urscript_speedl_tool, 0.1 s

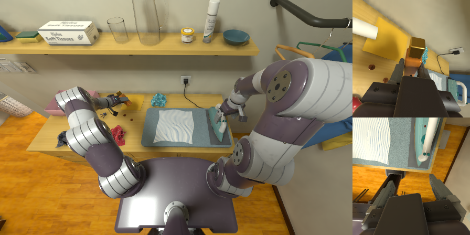R 263 536 338, 1 100 0, 96 0 28, 94. L -382 663 575, 40 62 68, 83 -56 2, 38. Base. Head 0 57. Camera 1722, 0 84 54, 100 0 0

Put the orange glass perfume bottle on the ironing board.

speedl(in_tool([0.054, -0.001, 0.024, 0.04, 0.00, -0.26]), a=5) # right
rq_move(0) # right
speedl(in_tool([-0.092, 0.099, 0.047, 0.05, -0.30, -0.58]), a=5) # left
rq_move(255) # left
set_base([0.000, 0.000, 0.00])
set_head([0.00, 0.00])
